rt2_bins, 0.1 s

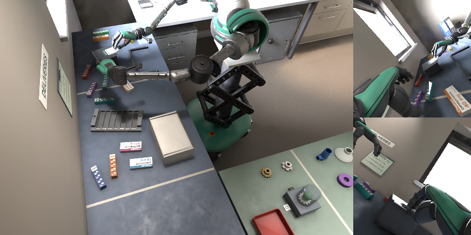R 673 -151 88, 76 31 -57, 53 22 82, 0, tips 15 39 123, 21 51 125, 4 52 125, -12 49 122, -27 49 109. L 696 174 163, 20 -43 -88, -39 79 -47, 76, tips 15 -1 124, 21 -92 125, 4 -92 125, -12 -93 122, -27 -91 109. Base. Camera 546 1106 922, -12 -62 -78, -98 18 1

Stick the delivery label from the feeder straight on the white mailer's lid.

0 129 128 136 128 128 128 255 128 128 128 128 128 128 128 128 128 128 128 128 128 128 128 128 128 128 128 128 128 52 128 128 128 128 128 128 128 128 128 128 128 128 128 128 128 128 128 128
